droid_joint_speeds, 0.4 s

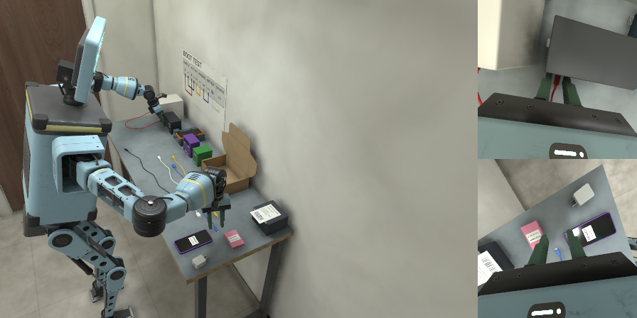R joints 96 74 -85 102 75 -95 134, 421 -501 966, -7 -26 -96, -96 27 0, 36. L joints 106 62 -110 73 91 -51 13, 578 505 905, 33 0 -94, -1 -100 0, 22. Torso joints 477. Base. Camera -29 -1261 1907, 47 67 -57, 85 -53 7

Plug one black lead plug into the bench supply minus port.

[0.00, 0.00, 0.00, 0.00, 0.00, 0.00, 0.00, 0.67, 0.34, 0.31, 0.00, 0.77, -0.49, -0.41, 1.12, 0.80, 0.000, -0.001, 0.000, 0.002]
